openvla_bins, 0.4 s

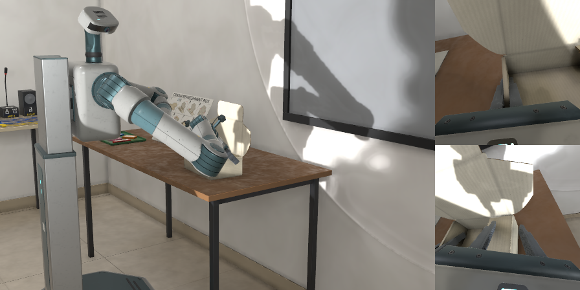R 61 49 2438, 51 50 71, 46 54 -71, 66. L -53 71 2648, 68 53 51, 50 18 -85, 9. Base. Camera 652, 0 -98 -21

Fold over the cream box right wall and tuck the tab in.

132 151 133 109 142 96 94 128 128 128 128 128 128 1 128 128 128
